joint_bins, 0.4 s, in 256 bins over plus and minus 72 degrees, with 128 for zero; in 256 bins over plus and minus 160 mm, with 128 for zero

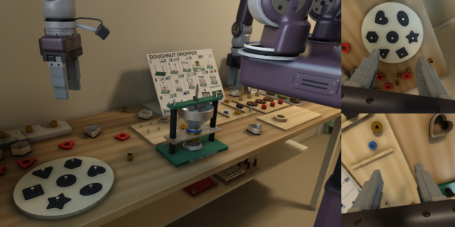R joints 10 31 37 103 3 10 -79, 371 -243 178, -1 1 -100, -91 41 2, 53. L joints 40 34 22 83 0 42 1, 404 476 290, 0 0 -100, -64 76 0, 60. Torso joints 878. Base. Camera -169 740 480, 63 -68 -38, -72 -69 3

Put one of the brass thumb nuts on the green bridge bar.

145 156 124 110 135 123 102 151 128 128 129 127 128 128 128 163 129 128 128 128
